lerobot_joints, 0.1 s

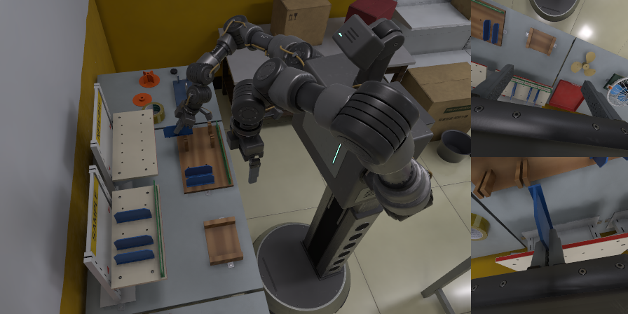R joints 42 74 -64 112 -46 -36 117, 484 -474 175, 50 -6 -86, 13 99 1, 2. L joints 148 5 -113 113 -49 47 -157, 386 31 552, 0 0 -100, 0 100 0, 110. Torso joints 887. Base. Camera 612 548 1287, -22 -57 -79, -94 33 3
{"right_j1.pos": 41.8, "right_j2.pos": 73.7, "right_j3.pos": -64.5, "right_j4.pos": 112.5, "right_j5.pos": -46.1, "right_j6.pos": -36.3, "right_j7.pos": 117.1, "right_grip.pos": 2, "left_j1.pos": 148.4, "left_j2.pos": 5.3, "left_j3.pos": -113.2, "left_j4.pos": 112.7, "left_j5.pos": -48.6, "left_j6.pos": 46.9, "left_j7.pos": -156.8, "left_grip.pos": 100, "t1.pos": 887.4, "forward.pos": 0.0, "left.pos": 0.0, "turn_left.pos": 0.0}

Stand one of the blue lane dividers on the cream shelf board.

{"right_j1.pos": 47.3, "right_j2.pos": 73.2, "right_j3.pos": -61.5, "right_j4.pos": 106.0, "right_j5.pos": -52.2, "right_j6.pos": -30.4, "right_j7.pos": 115.4, "right_grip.pos": 0, "left_j1.pos": 148.3, "left_j2.pos": 5.2, "left_j3.pos": -113.3, "left_j4.pos": 112.5, "left_j5.pos": -48.6, "left_j6.pos": 46.9, "left_j7.pos": -157.0, "left_grip.pos": 100, "t1.pos": 887.3, "forward.pos": 0.0, "left.pos": 0.0, "turn_left.pos": 0.0}
